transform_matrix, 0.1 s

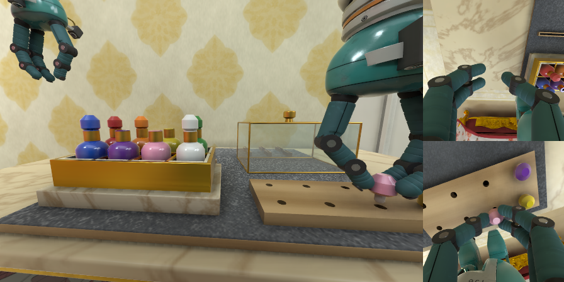R 340 -158 860, -3 -9 -100, -25 -96 10, 10, tips 0 -13 144, 12 14 146, -12 14 146. L 465 373 1021, 1 -1 -100, 0 -100 1, 22, tips 0 20 145, 12 -19 146, -12 -19 147. Base. Head 5 8. Camera 181 8 919, 99 9 -14, 9 -100 0
right matrix: 0.968 -0.248 -0.026 0.340 -0.250 -0.964 -0.092 -0.158 -0.003 0.095 -0.995 0.860; gripper: 0.010; thumb: 0.000 -0.013 0.144; index: 0.012 0.014 0.146; middle: -0.012 0.014 0.146
left matrix: 1.000 -0.004 0.006 0.465 -0.004 -1.000 -0.006 0.373 0.006 0.006 -1.000 1.021; gripper: 0.022; thumb: 0.000 0.020 0.145; index: 0.012 -0.019 0.146; middle: -0.012 -0.019 0.147
base: 0.000 0.000 0.000
head: 0.087 0.140

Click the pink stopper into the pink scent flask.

right matrix: 0.976 -0.217 -0.028 0.344 -0.218 -0.971 -0.097 -0.133 -0.006 0.101 -0.995 0.884; gripper: 0.000; thumb: 0.000 0.016 0.126; index: 0.012 -0.011 0.134; middle: -0.012 -0.010 0.134
left matrix: 1.000 -0.004 0.006 0.465 -0.004 -1.000 -0.007 0.373 0.006 0.007 -1.000 1.021; thumb: 0.000 0.019 0.145; index: 0.012 -0.020 0.146
head: 0.086 0.139
